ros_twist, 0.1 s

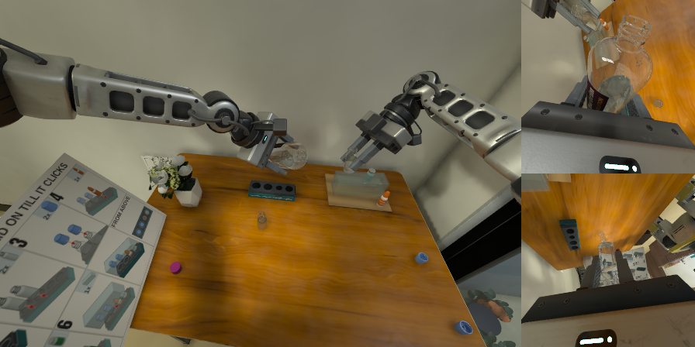R 525 -196 222, -31 60 -74, -94 -31 14, 26. L 513 -37 235, 26 -66 -71, -69 39 -61, 60. Base. Camera 121 5 568, 71 4 -70, 6 -100 0

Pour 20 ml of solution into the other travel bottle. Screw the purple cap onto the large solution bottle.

right_twist: {linear: {x: -0.065, y: 0.115, z: -0.167}, angular: {x: 0.17, y: -0.13, z: 0.27}}
right_gripper: {position: 0.017}
left_twist: {linear: {x: -0.207, y: -0.042, z: -0.173}, angular: {x: -0.27, y: 0.89, z: -0.20}}
left_gripper: {position: 0.050}
cmd_vel: {linear: {x: 0.000, y: 0.000}, angular: {z: 0.00}}
